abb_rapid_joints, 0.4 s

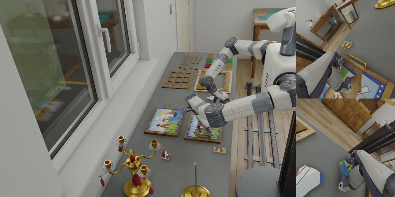R joints 67 60 -103 106 99 -85 -130, 321 -302 2, 0 0 -100, -99 10 0, 29, tips 16 17 107, 16 77 108, 7 44 74, -10 40 66, -21 39 60. L joints 71 5 -100 72 94 -105 -146, 439 34 20, 1 2 -100, 80 -60 0, 30, tips 16 -16 108, 16 -78 109, 6 -45 63, -10 -42 56, -22 -41 51. Torso joints 665. Base. Camera 473 1370 1126, 17 -83 -53, -98 -15 -9
T_ROB_R: MoveAbsJ [67.4,60.2,-102.7,106.2,99.1,-85.3,-130.4], vmax, fine, tool0;
T_ROB_R: g_MoveTo 28.6;
T_ROB_R: Set_thumb [15.9,16.7,106.8];
T_ROB_R: Set_index [16.0,76.9,107.6];
T_ROB_R: Set_middle [6.5,43.7,74.2];
T_ROB_R: Set_ring [-10.2,40.1,65.9];
T_ROB_R: Set_little [-21.4,38.8,59.7];
T_ROB_L: MoveAbsJ [71.1,5.3,-100.1,72.0,94.4,-105.1,-146.4], vmax, fine, tool0;
T_ROB_L: g_MoveTo 30.4;
T_ROB_L: Set_thumb [15.6,-16.2,108.0];
T_ROB_L: Set_index [16.3,-78.1,108.6];
T_ROB_L: Set_middle [6.3,-45.1,62.6];
T_ROB_L: Set_ring [-10.0,-42.2,56.2];
T_ROB_L: Set_little [-21.6,-41.4,51.1];
Set_torso [664.7];
Set_base [0.0,0.0,0.0];

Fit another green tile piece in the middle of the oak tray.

T_ROB_R: g_MoveTo 13.0;
T_ROB_R: Set_thumb [16.1,25.3,105.0];
T_ROB_R: Set_index [17.0,67.9,104.9];
T_ROB_R: Set_middle [6.5,43.7,71.2];
T_ROB_R: Set_ring [-10.2,40.1,62.9];
T_ROB_R: Set_little [-20.4,38.8,56.7];
T_ROB_L: MoveAbsJ [70.3,5.0,-100.4,71.0,93.7,-104.6,-147.0], vmax, fine, tool0;
T_ROB_L: g_MoveTo 15.4;
T_ROB_L: Set_thumb [16.8,-27.8,104.8];
T_ROB_L: Set_index [17.9,-66.1,104.6];
T_ROB_L: Set_middle [6.3,-45.2,62.6];
T_ROB_L: Set_ring [-10.4,-41.7,56.7];
T_ROB_L: Set_little [-21.2,-41.4,51.1];
Set_base [0.0,-0.1,0.0];
